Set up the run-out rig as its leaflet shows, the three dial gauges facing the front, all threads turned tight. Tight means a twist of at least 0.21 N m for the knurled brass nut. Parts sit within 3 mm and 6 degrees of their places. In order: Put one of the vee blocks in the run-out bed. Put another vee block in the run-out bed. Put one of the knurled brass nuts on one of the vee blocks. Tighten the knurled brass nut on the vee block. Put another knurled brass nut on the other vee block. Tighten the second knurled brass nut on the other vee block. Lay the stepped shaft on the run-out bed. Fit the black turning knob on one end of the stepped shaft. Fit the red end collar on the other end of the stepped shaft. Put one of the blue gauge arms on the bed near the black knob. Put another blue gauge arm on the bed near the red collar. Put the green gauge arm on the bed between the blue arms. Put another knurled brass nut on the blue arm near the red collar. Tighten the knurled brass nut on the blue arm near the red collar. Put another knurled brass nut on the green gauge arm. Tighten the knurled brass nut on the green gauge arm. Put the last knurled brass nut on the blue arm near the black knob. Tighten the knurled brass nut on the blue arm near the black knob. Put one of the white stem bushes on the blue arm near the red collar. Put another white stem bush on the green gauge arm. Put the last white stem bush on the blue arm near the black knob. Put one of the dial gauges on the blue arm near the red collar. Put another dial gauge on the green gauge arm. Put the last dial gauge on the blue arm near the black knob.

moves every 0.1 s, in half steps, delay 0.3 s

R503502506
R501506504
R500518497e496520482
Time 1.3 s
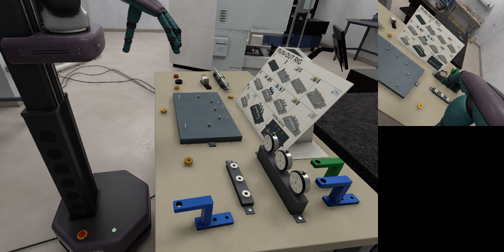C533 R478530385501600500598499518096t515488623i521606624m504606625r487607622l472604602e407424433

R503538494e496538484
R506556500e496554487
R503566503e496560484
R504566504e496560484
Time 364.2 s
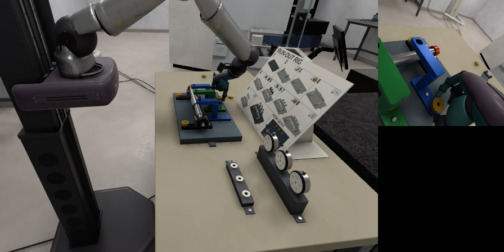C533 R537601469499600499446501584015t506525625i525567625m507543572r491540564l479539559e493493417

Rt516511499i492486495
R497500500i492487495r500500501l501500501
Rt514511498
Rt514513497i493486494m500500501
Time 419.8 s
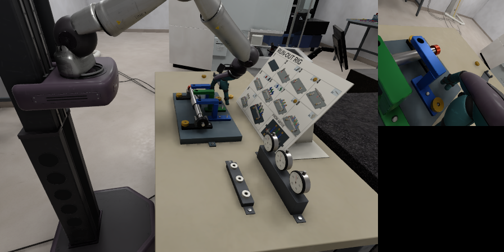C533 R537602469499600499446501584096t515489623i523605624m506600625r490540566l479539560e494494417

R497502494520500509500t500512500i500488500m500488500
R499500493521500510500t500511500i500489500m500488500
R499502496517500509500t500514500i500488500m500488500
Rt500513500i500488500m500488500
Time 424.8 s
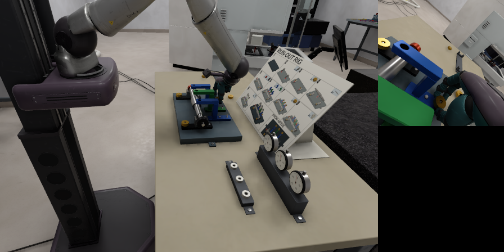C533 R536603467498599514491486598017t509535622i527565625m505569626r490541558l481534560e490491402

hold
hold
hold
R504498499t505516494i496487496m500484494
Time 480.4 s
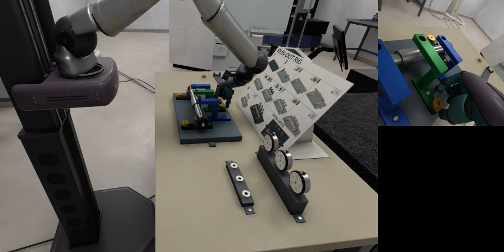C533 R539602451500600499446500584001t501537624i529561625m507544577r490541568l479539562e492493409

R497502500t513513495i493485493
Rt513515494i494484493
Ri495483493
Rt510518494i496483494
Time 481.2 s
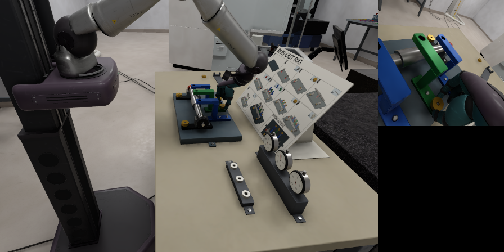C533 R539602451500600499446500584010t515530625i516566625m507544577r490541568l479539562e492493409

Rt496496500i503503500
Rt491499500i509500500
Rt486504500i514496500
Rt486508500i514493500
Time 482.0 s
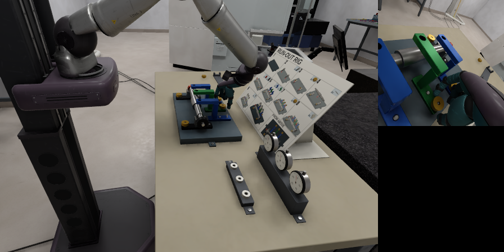C533 R539602451500600499446500584008t498531624i531564625m507544577r490541568l479539562e492493409

Rt514509499i493487495
Rt514509498
Rt514510497i494486494
Rt513512496i493485494
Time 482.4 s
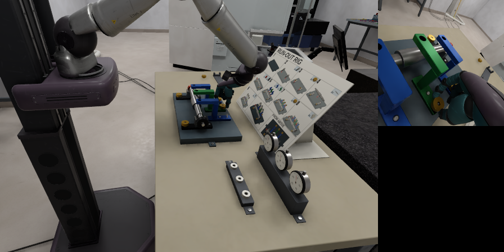C533 R539602451500600499446500584002t502536624i528562625m507544577r490541568l479539562e492493409

Rt513514495
Ri494484493
Rt511517494i495483494
Rt511518494
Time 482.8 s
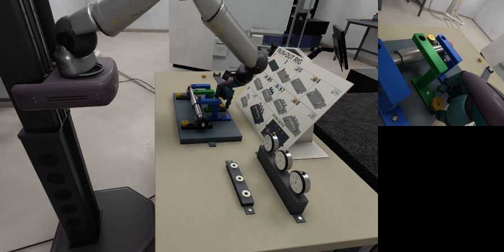C533 R539602451500600499446500584007t507532625i524564625m507544577r490541568l479539562e492493409

Rt509518493i498482494
Rt501497499i498502499
Rt499494499i499504499
Rt497495500i501504500
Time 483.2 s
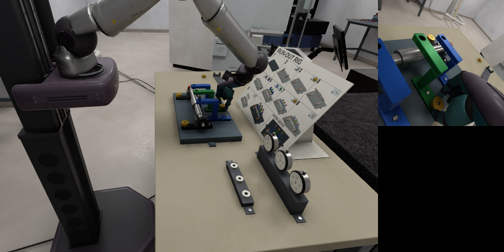C533 R539602451500600499446500584010t515530625i517566625m507544577r490541568l479539562e492493409

Rt492497500i506502500
Rt487502500i512498500
Rt485507500i515494500
Rt489509500i511492500
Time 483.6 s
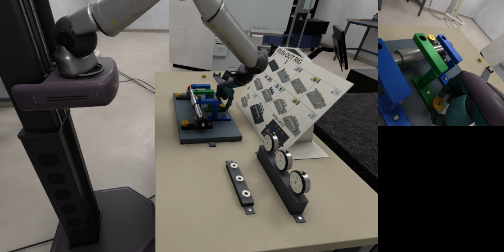C533 R539602451500600499446500584017t514525624i516570625m507544577r490541568l479539562e492493409

Rt498511500i502490499
Rt508514499i494486497
Rt513517497i491483494
Rt515510499i493486496
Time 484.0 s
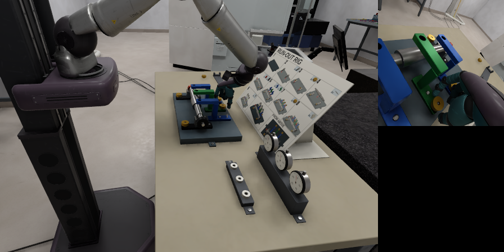C533 R539602451500600499446500584007t498531624i531564625m507544577r490541568l479539562e492493409

Rt514509498
Rt514510498i493486495
Rt513511496i492485493
Rt513513495
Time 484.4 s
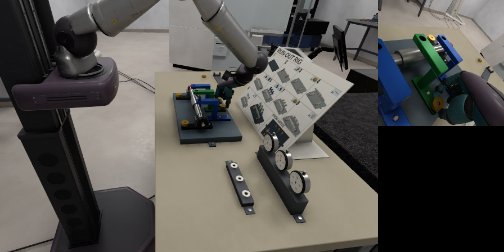C533 R539602451500600499446500584002t503536624i529562625m507544577r490541568l479539562e492493409

Rt514514494i494484493
Rt513516494i495484494
hold
Rt510518494i497482494
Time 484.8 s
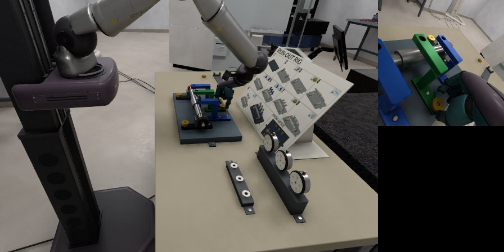C533 R539602451500600499446500584007t508532624i523564625m507544577r490541568l479539562e492493409

Rt503498500i496501500
Rt502495500i498504500
Rt501495500i500505500
Rt496497500i504503500
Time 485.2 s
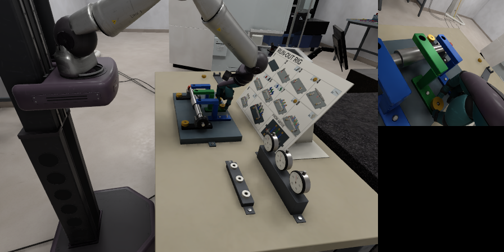C533 R539602451500600499446500584011t514529624i515566625m507544577r490541568l479539562e492493409

Rt489500500i509499500
Rt485505500i514495500
Rt486508499i513492499
Rt494510499i506491499
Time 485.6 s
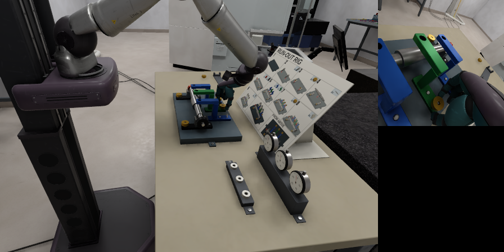C533 R539602451500600499446500584017t511525624i519571625m507544577r490541568l479539562e492493409

Rt504513499i497488497
Rt512516498i492484495
Rt515511499
Ri493486496
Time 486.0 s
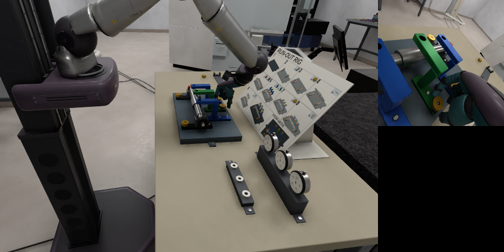C533 R539602451500600499446500584005t498533624i531562625m507544577r490541568l479539562e492493409

Rt514509498i493486495
Rt514510497i492486494
Rt515511496i492485494
hold
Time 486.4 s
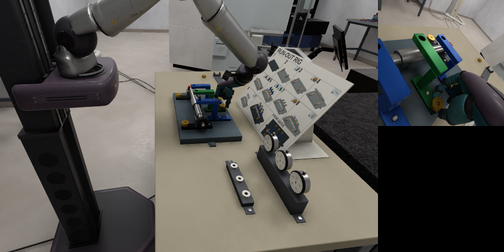C533 R539602451500600499446500584002t503536624i529562625m507544577r490541568l479539562e492493409

Rt515514495i494484494
Rt515515495i495484494
Rt515516495
Rt509496501i496501500
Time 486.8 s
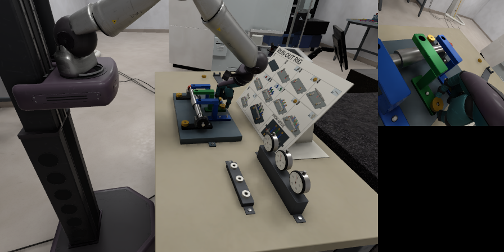C533 R539602451500600500446500584006t505533623i522564625m507544577r490541568l479539562e492493409

Rt508495501i498504500
Rt508493500i499505499
Rt501495500i502503500
Rt493498500i507500500
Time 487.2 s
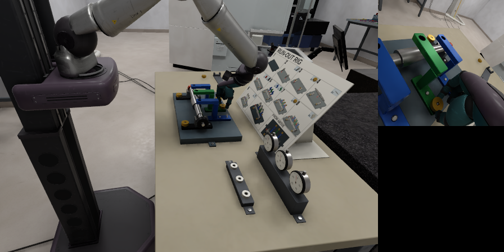C533 R539602451500600500446500584010t509530624i516567625m507544577r490541568l479539562e492493409

Rt486503500i512496500
Rt485507500i514493500
Rt490509500i509492500
Rt501512499i501490498
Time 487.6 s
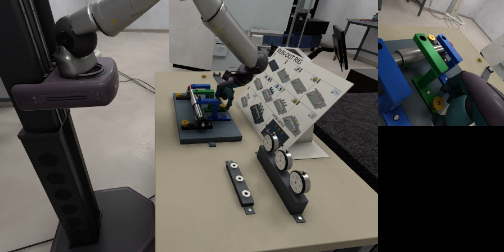C533 R539602451500600499446500584017t507525624i522569625m507544577r490541568l479539562e492493409

Rt510516498i494485496
Rt514517497i491483494
Rt514509499i492486496
Rt514509498i493487495
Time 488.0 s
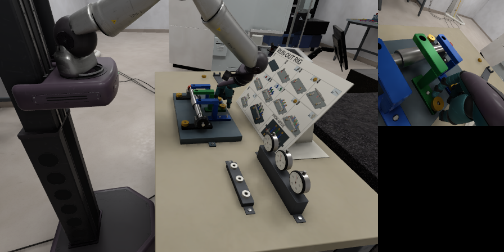C533 R539602451500600499446500584002t500536624i531561625m507544577r490541568l479539562e492493409

Rt514510497
Rt514511497i493486494
Rt515512496
R499500501t516513495i493485493
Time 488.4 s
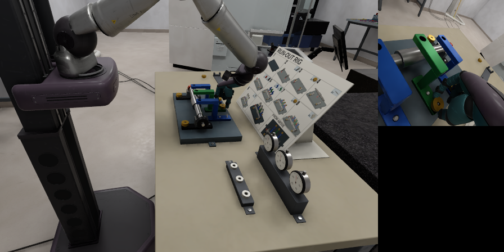C533 R539602451500600499446500584003t503535624i527562626m507544577r490541568l479539562e492493409

Rt516514495i494484494
Rt516515495
Ri498483494
Rt508512496i499486495
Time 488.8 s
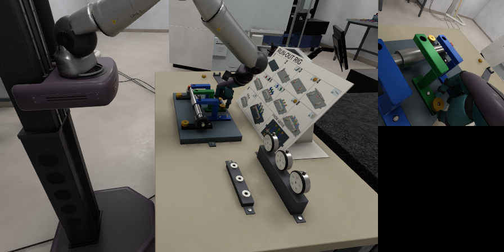C533 R539602451500600499446500584006t505533623i522565625m507544577r490541568l479539562e492493409

Rt507501499i499496498
Rt506492501i499506500
Rt506492501
hold
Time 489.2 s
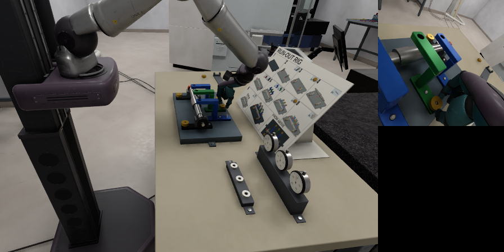C533 R540602452500600500446500584006t509533623i515564625m507544577r490541568l479539562e493493409

hold
Ri500501500
Ri500500501
Rm500500499
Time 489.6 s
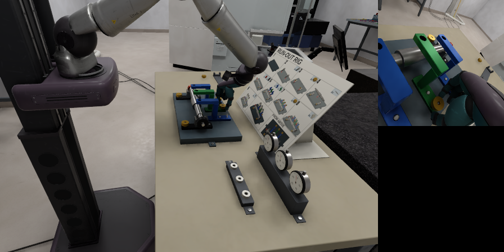C533 R539602451500600499446500584018t515524624i515571625m507544577r490541568l479539562e492493409

Rt500499500m500499498r500500498l500500498
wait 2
Rt500494501i501507501m499500505
Rt500483502i502517501m498507524
Rt501476501i506526500m497529543
Rt501475499i506525498m497559542
Rt501483498i506516498m500555524
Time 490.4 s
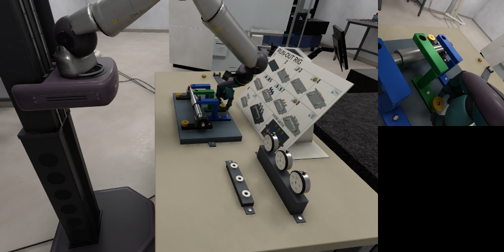C533 R539602451500600499446500584020t515523624i515572626m506543577r490541566l479539560e492493409

Rt500490498m504535506
Rt500492498m503513499
Ri501502500
R496500501503500500500t500510501i501492501m501493500
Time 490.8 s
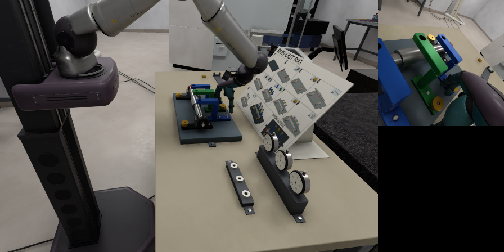C533 R539602451500600499446500584087t515495625i522601625m503593626r490541566l479539560e492493409

R496500501508500503500t500517501i500487500m500488500
R496502499514500509500i500488500m500488500
R496502496520500511500t500512500i500491499m500488500
R496504496520500511500t499514500i500488500m500488500
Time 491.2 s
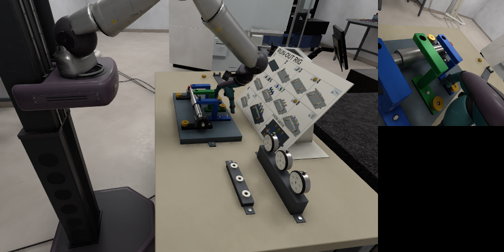C533 R539602451500600500446500584096t515490623i524602625m506604625r490541566l479539560e492493409

Rt499514500i500487500m500488500
Rt500512500i500488500m500488500
R496500501501500501500t500509500i500488500m500488500
R496500501t500507500i500495500m500488500
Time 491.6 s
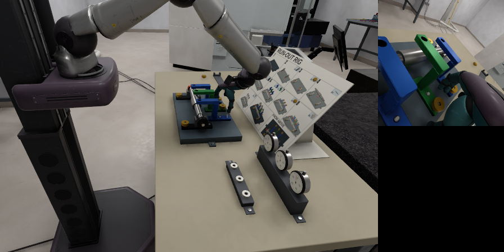C533 R539602451494599511446488584056t515513624i524583625m506585625r490541566l479539560e494498404

Rt500502500i500495500m500495500
Ri500499500
Rt501511497i499493498m500495498r500500499l500500499
Rt500501500i500499500m500499500r500499500
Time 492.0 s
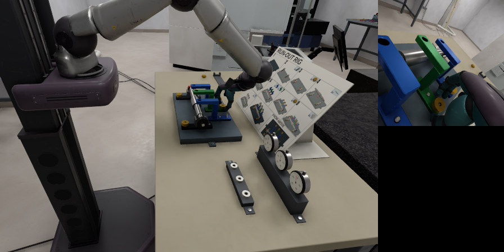C533 R539602451493599512447486583033t515523624i524571625m506572625r490541566l479539560e494499403

Rt501514497i499493499m500493498r500500498l500500498
Rt502524492i499489497m500489496r500500497l501500497
hold
Rt503524491i499490497m499490496r500500497l501501498
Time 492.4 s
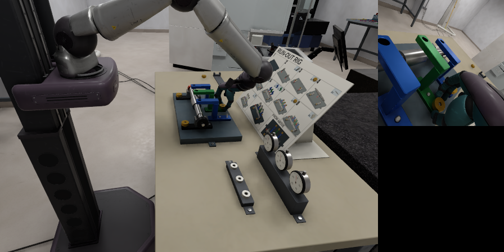C533 R539602450493599512447486583026t515527624i523567625m506568625r490540566l478539559e494499403

Rt505536483i498484494m499484493r500500497l500500498
Rt506537481i498483493m499483492l500500498
Rt506540479i497479492m499480491r500500497l500500498
Rm499479491l500501498
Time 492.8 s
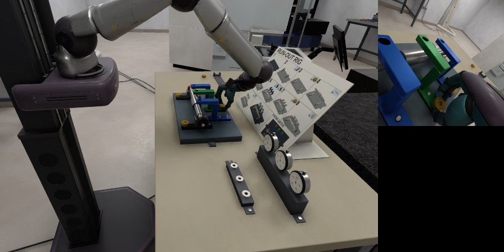C533 R539602450493599512447486583020t515530623i523565624m506565624r490540562l479540556e494499403

Rr500501497l500501498
Rl500501498
hold
Rt507540479r499501499l502498504
Rl502498504
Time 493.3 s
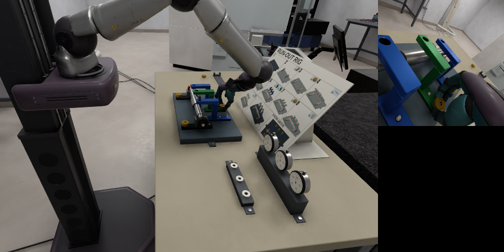C533 R539602450493599512447486583019t514531623i523564624m506565624r491541558l479541553e494499403

Rl502498504
Rl502497503
Rl502497503
Rl502497503
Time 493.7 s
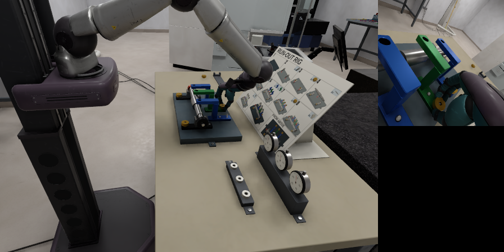C533 R539602450493599512446486583019t514531623i523564624m506565624r490542557l480539556e494499403

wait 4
R500498500500514500500
R501498496500528500500
R503498492500540500500
R504498487500544500500
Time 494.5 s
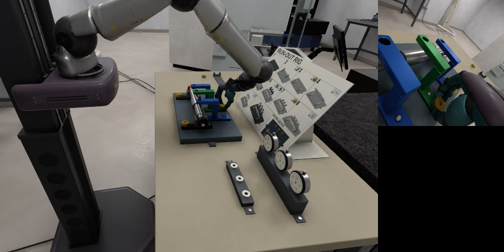C533 R539602450493599512447486583019t514531623i523564624m506565624r490542557l481535559e494499403

R504498487500544500500e486484474
R506498489500544500500e485482479
R506498492499544499500
R506498492499542499500
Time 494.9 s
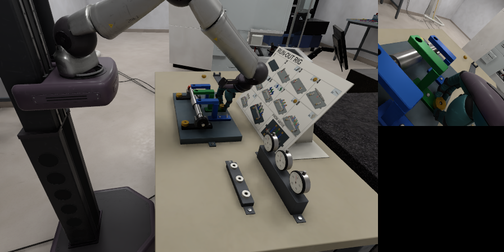C533 R538602449494599513468485593018t514534623i524564625m506568626r490542557l481535559e491495399

R506498492499532496500
hold
Rl500499501
hold
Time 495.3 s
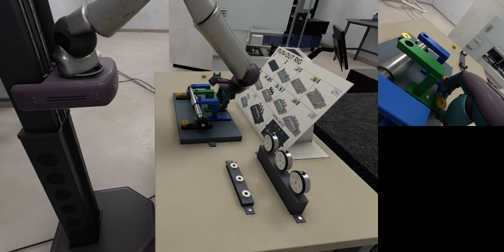C533 R538602449497599514489485598017t512535622i525564625m506570626r490542557l481535559e488491396

R507498493499504499500
hold
R507498493499506499500
R507498493499516499500
R507498493499528499500
R509498492497526497500
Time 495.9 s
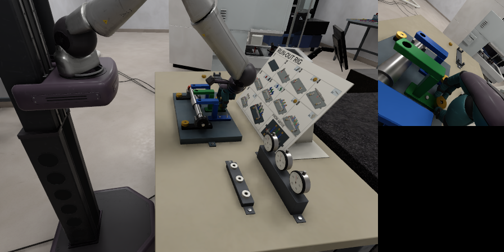C533 R538602449498599515491485599017t512536622i525565625m506570626r490542557l480534560e488490395

R509498492497518497500
hold
hold
hold
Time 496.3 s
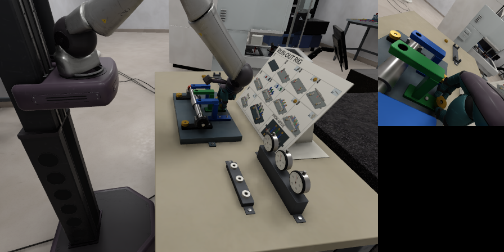C533 R538602449499599515501485599017t511536622i525565625m506570626r490542557l480534560e487489394

R504498499t505519492i497489496m500487495
R503498506t501500500i500499500m500499500
R500498511t500498500i500502500m500502500
R499496513t500496500i500504500m500504500
R496484507t501491501i499507500m500507500r500500502l500501500
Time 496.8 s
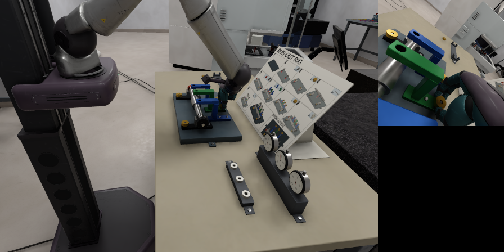C533 R538602449500599514504486599018t511535622i525566625m506570626r490542557l480534560e486488394

R494468497t503490501i499507500m500502499l499503499
R493454490t505490501i499502500m500498499r500499506
R493450487t503496501i499499500r500500504l500503499
R496462493r500500504l500502500
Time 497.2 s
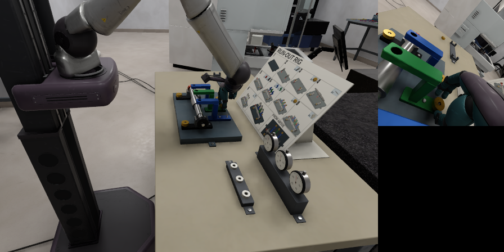C533 R538601450501599514505486599031t511527623i525572625m506575627r490542558l480534560e486487394

Rr500500502
Rr500500502
hold
Rr500500501l500501500
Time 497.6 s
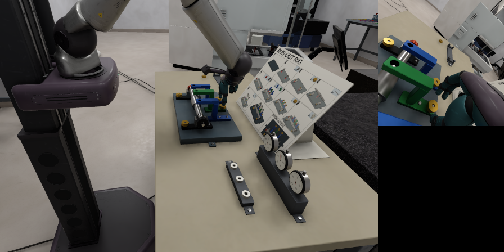C533 R538594448501599514505486599036t515521624i524572625m506572626r490542563l479538559e482482394

Rr500499501
Rt500497501i499505501m500496498
Rt500487502i497516502m499483487
Rt500475501i494525501m499473469r500500501
Rt500472498i493526498m500476460
Rt501479497i494518496m501489468r500500501
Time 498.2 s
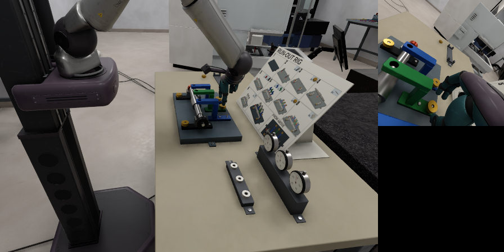C533 R538594449501599514505486599040t515517625i523578627m506566622r490541565l478539559e482482394

Rm501498480
Rm501500491
Rm500500495
R497496503t500505501i500495501
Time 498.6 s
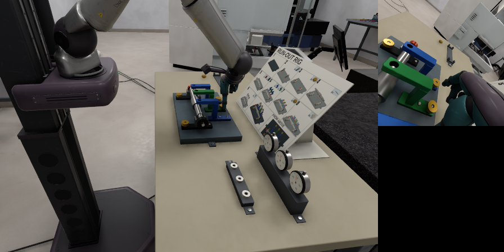C533 R538594449501599514505486599070t515489623i516604624m506543579r490541566l478539559e482482394

R499476513t500511501i500488501
R501458530t500515501i500488501
R504462566497502500500t500513500
R508482599t499512500i499492499
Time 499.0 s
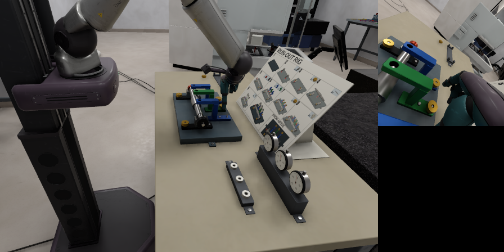C533 R538593449501599514505486599066t516491624i515600626m506543575r490541566l478539559e482482394

R512502623496502501500t499513500i499491500e531514574
R514510630497502500500t500513500i500490500e535522581
R512510632496504499500t500511500i500489500e531524585
R511510630496504499500t500499500i500496500
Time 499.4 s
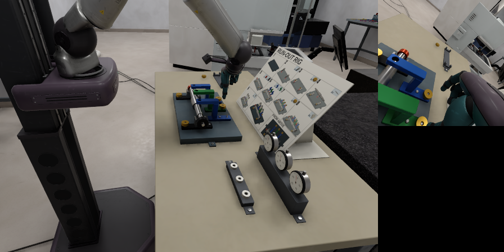C533 R540588463500599512506488599040t515510624i515585626m506543575r490541566l478539559e482479403

R511510630496504499500t500510498i501488498m500500498r500500499l501500499
R511510630496502499500t500502500i500495500m500501500r500499500l501500500
R508510633496502499500t500503500
R502510633496502499500t501508499i501490498m501500500r500500499
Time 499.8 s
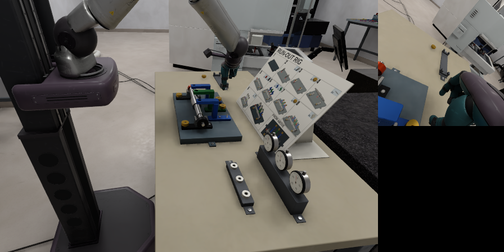C533 R542590482500600510507490599028t515517625i515577626m506543574r490541566l478539559e486481414

R491510630496504499500t502525493i503474492m500500497r500500497l500500498
R480510630496504499500t500499500i500502500m500500501r500501500l500500501
R468512627496504499500r500500501l500500501
R463510627m500500502e484528598
